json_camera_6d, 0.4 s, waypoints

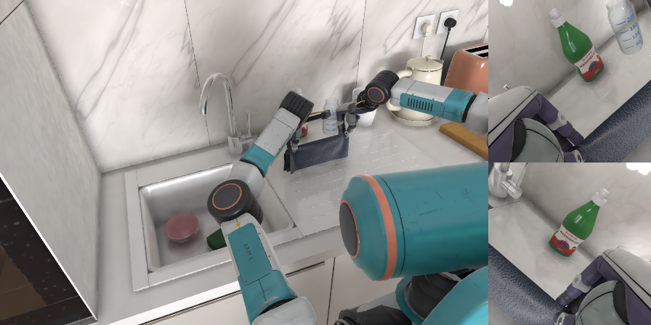R 325 -96 1117, 3 82 57, -41 -51 76, 0, tips 16 37 123, 24 53 121, 7 53 123, -8 29 66, -17 31 58. L 151 -49 1081, 14 79 60, 21 56 -80, 0, tips 16 -37 123, 24 -52 120, 7 -51 123, -8 -30 66, -17 -31 59. Camera 1653, -9 -79 -60
{"right": {"position": [0.325, -0.096, 1.117], "rotation": [-0.911, 0.259, -0.320, -0.410, -0.510, 0.756], "gripper": 0.000, "thumb": [0.016, 0.037, 0.123], "index": [0.024, 0.053, 0.121], "middle": [0.007, 0.053, 0.123], "ring": [-0.008, 0.029, 0.066], "little": [-0.017, 0.031, 0.058]}, "left": {"position": [0.151, -0.049, 1.081], "rotation": [0.967, -0.239, 0.091, 0.214, 0.564, -0.798], "gripper": 0.000, "thumb": [0.016, -0.037, 0.123], "index": [0.024, -0.052, 0.120], "middle": [0.007, -0.051, 0.123], "ring": [-0.008, -0.030, 0.066], "little": [-0.017, -0.031, 0.059]}}

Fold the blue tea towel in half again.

{"right": {"position": [0.325, -0.096, 1.117], "rotation": [-0.912, 0.259, -0.319, -0.410, -0.511, 0.756], "gripper": 0.000, "thumb": [0.016, 0.047, 0.120], "index": [0.023, 0.049, 0.119], "middle": [0.006, 0.048, 0.121], "ring": [-0.008, 0.030, 0.065], "little": [-0.016, 0.031, 0.059]}, "left": {"position": [0.151, -0.049, 1.081], "rotation": [0.967, -0.239, 0.092, 0.215, 0.563, -0.798], "gripper": 0.000, "thumb": [0.016, -0.047, 0.120], "index": [0.023, -0.048, 0.119], "middle": [0.006, -0.045, 0.121], "ring": [-0.008, -0.030, 0.065], "little": [-0.017, -0.031, 0.059]}}
